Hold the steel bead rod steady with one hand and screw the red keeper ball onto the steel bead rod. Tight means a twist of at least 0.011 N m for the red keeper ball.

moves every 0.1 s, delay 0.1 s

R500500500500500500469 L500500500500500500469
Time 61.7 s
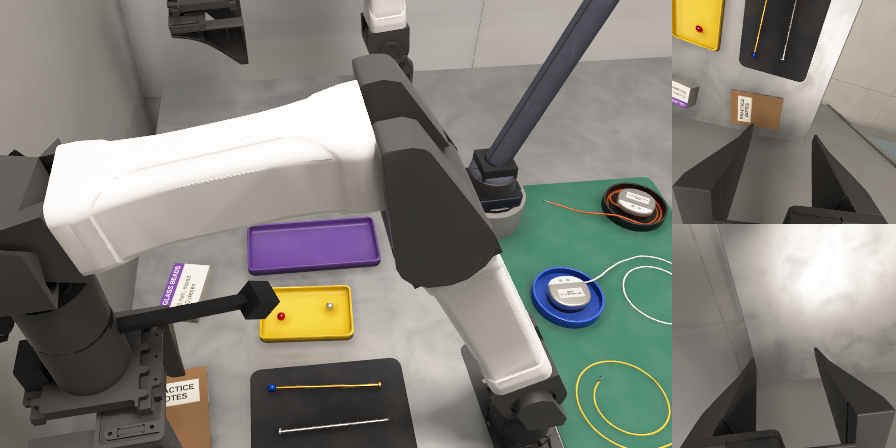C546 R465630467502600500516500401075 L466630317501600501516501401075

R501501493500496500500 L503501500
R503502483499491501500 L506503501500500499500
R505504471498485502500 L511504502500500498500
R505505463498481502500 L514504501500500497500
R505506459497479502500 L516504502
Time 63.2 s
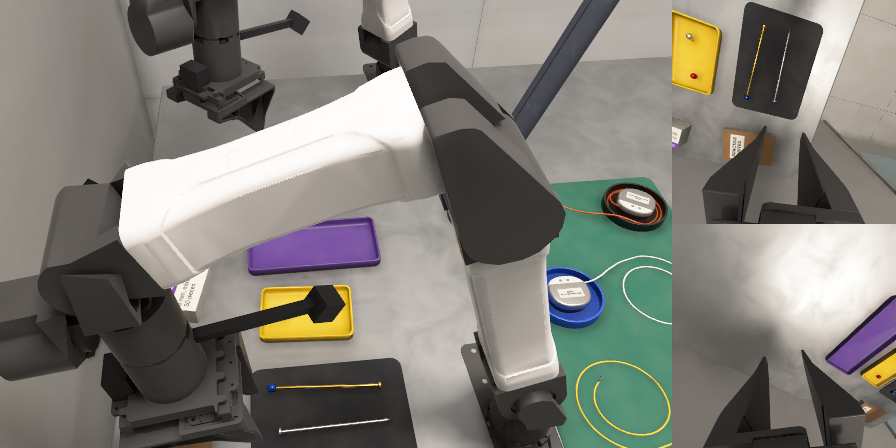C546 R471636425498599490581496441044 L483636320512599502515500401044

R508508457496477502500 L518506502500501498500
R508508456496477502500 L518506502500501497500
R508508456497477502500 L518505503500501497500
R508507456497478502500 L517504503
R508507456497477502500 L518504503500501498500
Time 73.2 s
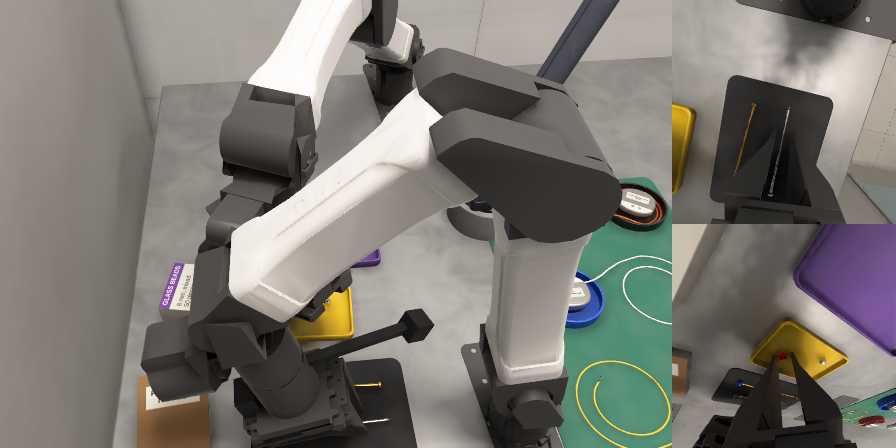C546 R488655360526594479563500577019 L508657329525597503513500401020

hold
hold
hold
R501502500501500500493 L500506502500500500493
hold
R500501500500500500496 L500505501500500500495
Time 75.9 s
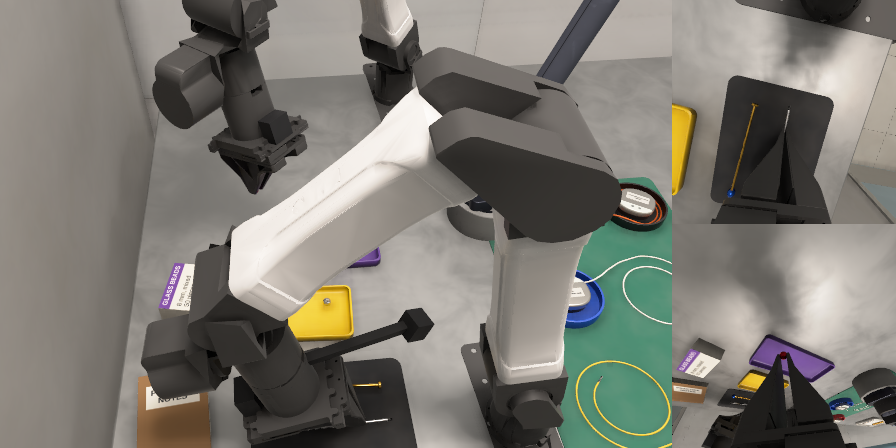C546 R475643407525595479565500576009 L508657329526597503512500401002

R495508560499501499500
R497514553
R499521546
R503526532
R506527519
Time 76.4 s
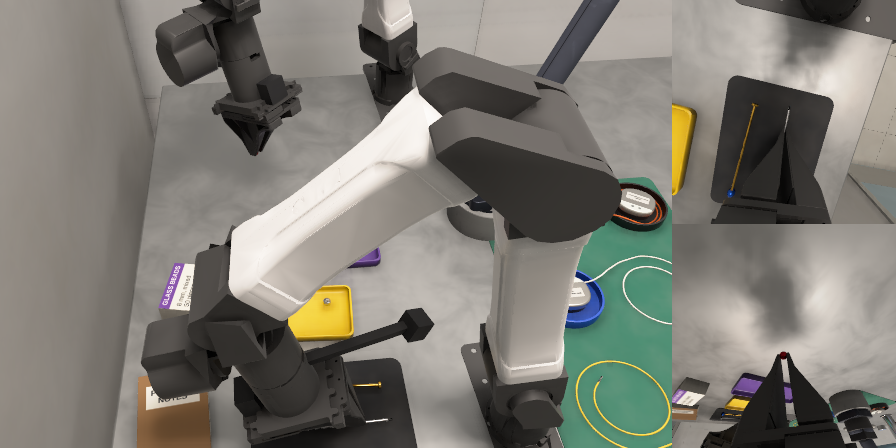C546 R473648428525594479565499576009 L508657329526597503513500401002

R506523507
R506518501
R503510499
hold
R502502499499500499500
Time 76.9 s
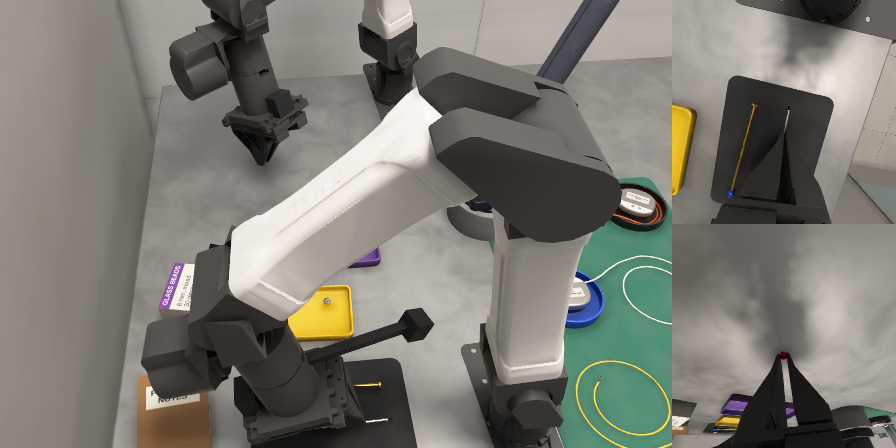C546 R475656431525594478566500575009 L508657329526597503512500401002

hold
hold
R502502499
R502503500
hold
R502503500
hold
R503503500
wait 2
R502503501500500499515
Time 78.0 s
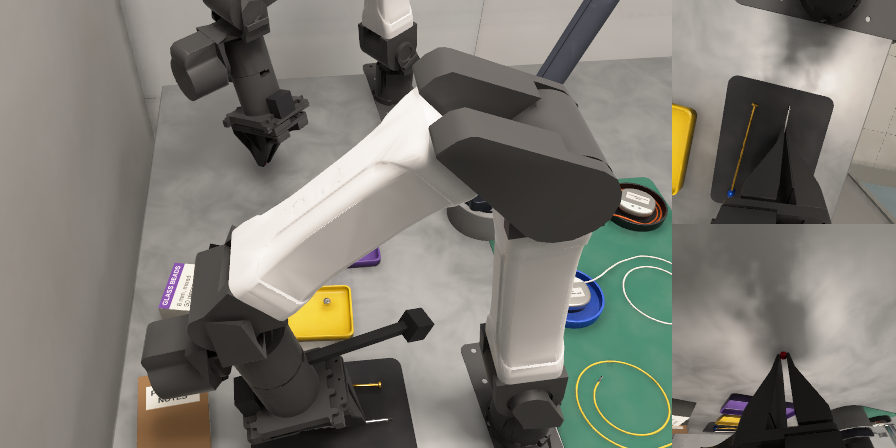C546 R475656431525594478566500575009 L508657329526597503512500401002

hold
hold
hold
R502502500503499501500
R502500501510499504500
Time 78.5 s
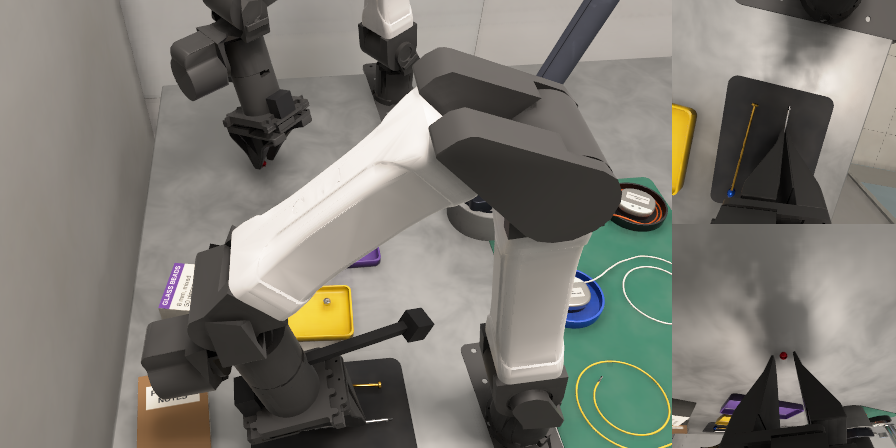C546 R475656431525594478566500576024 L508657329526597503513500401002

R501498501515499507500
R499495500518499509500
R497493500518498511500
R497494500518498512500
R498495500517498513500
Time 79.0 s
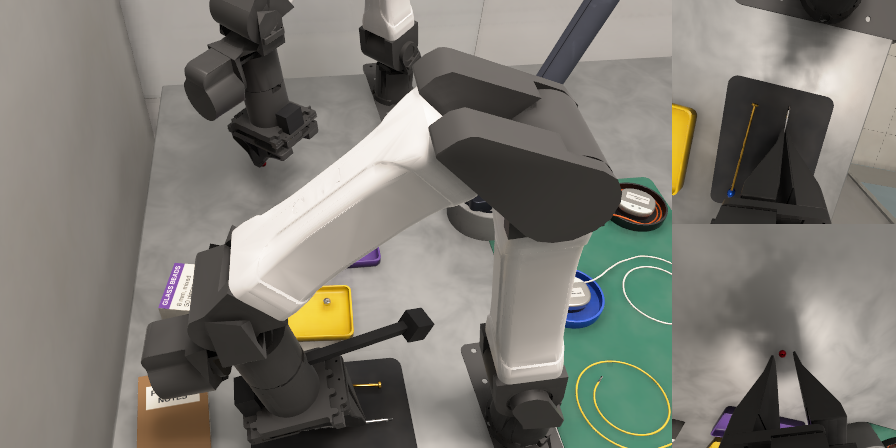C546 R475655431512599503565490576024 L508657329526597503513500401002

R498497500516498514500
R498497500515498515500
R498497500514497516500
R499498500512497517500
R499498500511497518500
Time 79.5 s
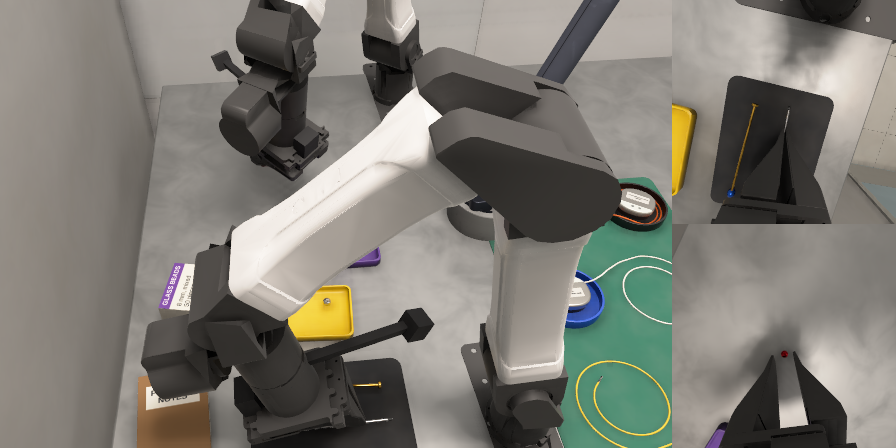C546 R475654431490597524565488575024 L508657329526597503512500401002

R500500501510496519500
R500501501510496519500
R500502501508496519500
R499501500507495520500
R500501500505496516500
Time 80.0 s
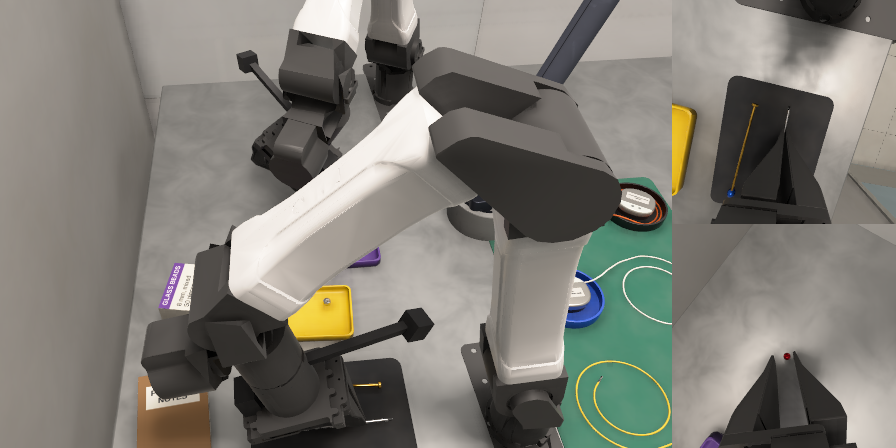C546 R474654431465587534563495577024 L508657329526597503512500401002

R500501500503497510500
hold
hold
R500502501
hold
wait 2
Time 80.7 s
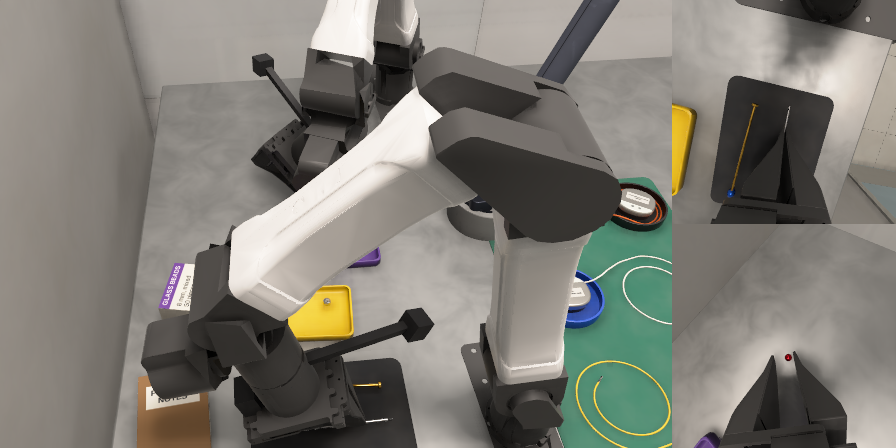C546 R474654431454582535561500579024 L508657329526597503512500401002

R501506502501500501495
R502511504
R502513504
R501511503
R500507501
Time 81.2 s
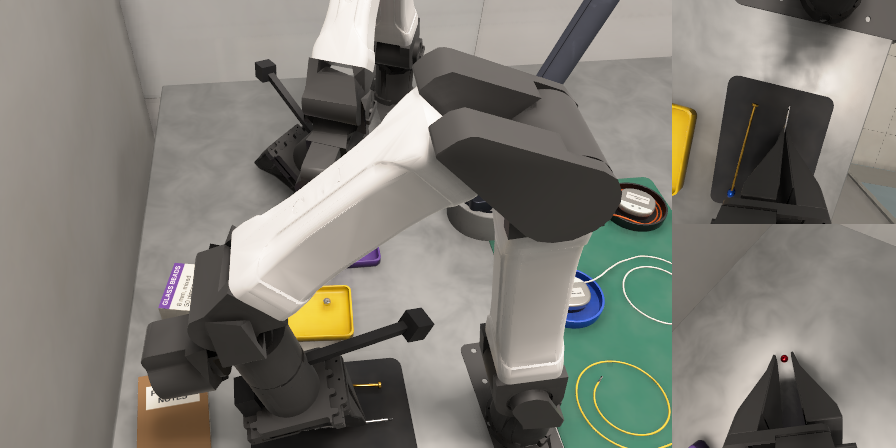C546 R475657432454581536561499579019 L508657329526597503513500401002

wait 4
R499504500499500499500
R498504500498500499500
hold
R499504499498500499500
hold
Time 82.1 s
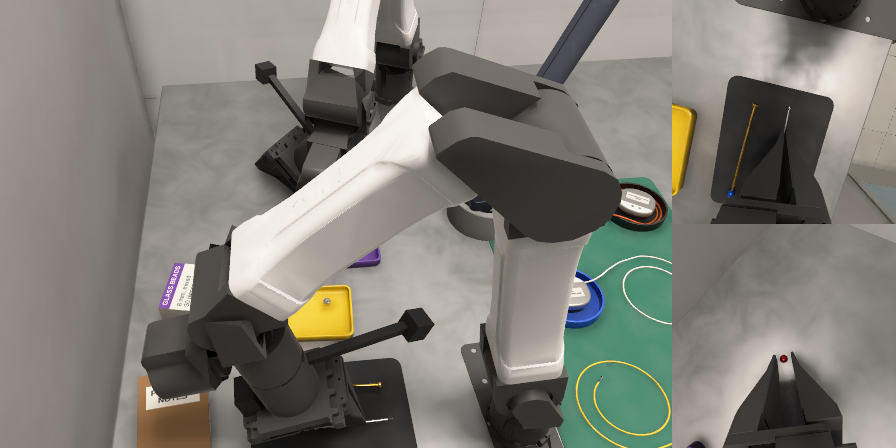C546 R474657433454581535561500580019 L508657329526597503512500401002

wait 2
R499504499498501499493
R499503499
hold
R500503499498500499496
hold
R500503500499501498497
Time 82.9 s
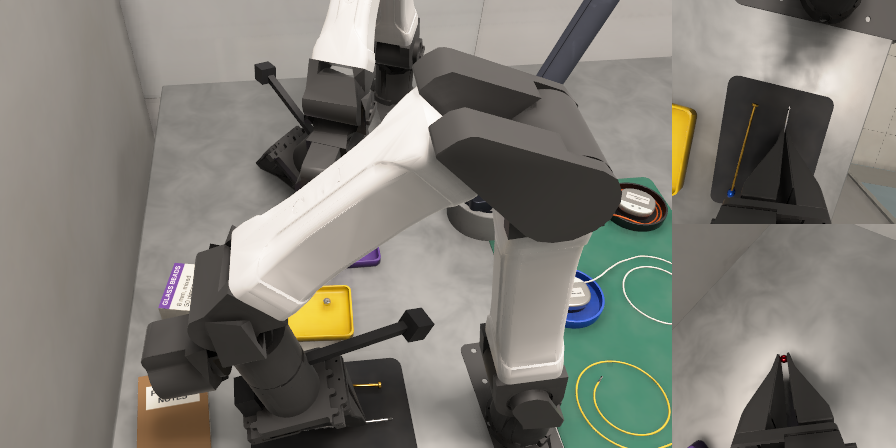C546 R474657432454582534560501580009 L508657329526597503512500401002

hold
hold
R501503499499500499500
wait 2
R502497500496506497500 L499498502498506504500
R504490500492511495500 L498490504496512509500
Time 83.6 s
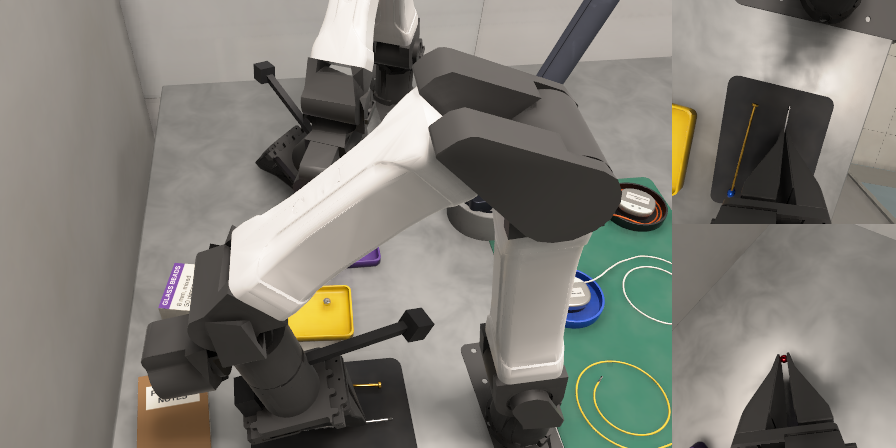C546 R474657433455582535562501579009 L508657329525597502511499401002

R505485498489516494500 L498484506495517513500
R504482496488517494500 L495480506494518515500
R504483495489518494500 L496480508494518515500
R504483496489518493500 L497481511494518515500
R504484495490519493500 L498483513494518514500
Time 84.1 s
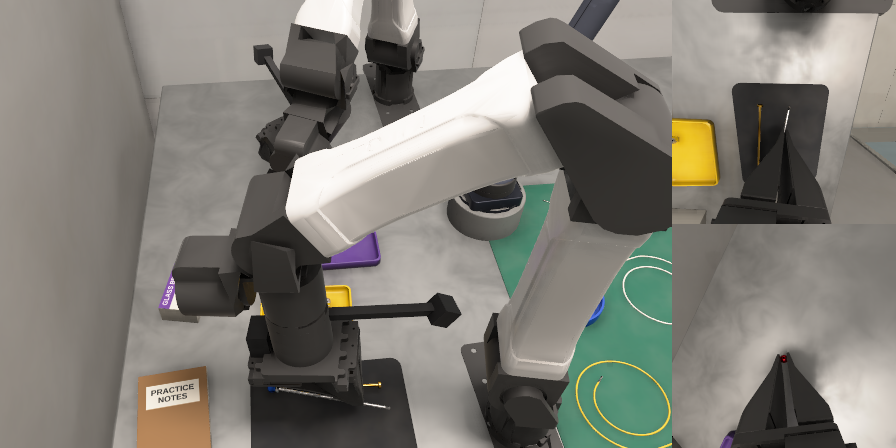C546 R476652432469590531577505563009 L507650332507599491489492401002

R503483494490519493500 L497483515494518514500
R503483492490519494500 L497483517494518514500
R504484490490519494500 L496483518494517515500
R504486488490520493500 L496484520494517515500
R504487487491520493500 L494485522494516515500
